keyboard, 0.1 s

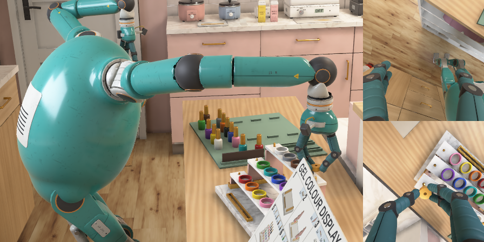R 311 579 1235, 1 100 0, -81 1 58, 15, tips 0 -15 145, 12 16 146, -12 18 147. L -229 532 2169, 0 100 0, 42 0 -91, 126, tips 0 75 145, 12 -74 147, -12 -74 147. Base. Camera 750, -1 34 94, 100 4 0

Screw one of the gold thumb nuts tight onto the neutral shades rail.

R> f1 s2 x15
